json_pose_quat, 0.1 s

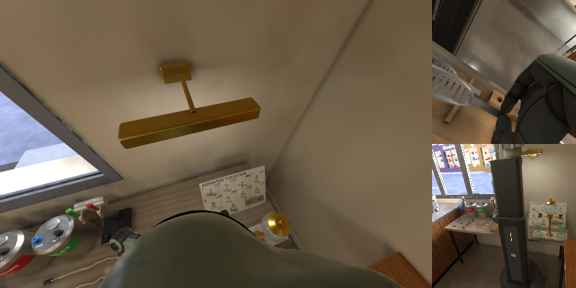R 181 311 86, -2 0 -100, -100 2 2, 0, tips 22 43 129, 25 67 131, 8 53 80, -13 49 71. Base. Head -18 50. Camera 105 -24 1042, 61 -20 -77, -31 -95 0
{"arm": {"position": [0.181, 0.311, 0.086], "rotation": [0.007, 0.701, -0.713, -0.006], "gripper": 0.000, "thumb": [0.022, 0.043, 0.129], "index": [0.025, 0.067, 0.131], "middle": [0.008, 0.053, 0.080], "ring": [-0.013, 0.049, 0.071]}, "base": [0.000, 0.000, 0.000], "head": [-0.316, 0.872]}

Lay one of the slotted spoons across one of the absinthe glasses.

{"arm": {"position": [0.180, 0.311, 0.086], "thumb": [0.022, 0.047, 0.127], "index": [0.025, 0.063, 0.129]}, "base": [-0.012, 0.000, 0.034], "head": [-0.317, 0.874]}
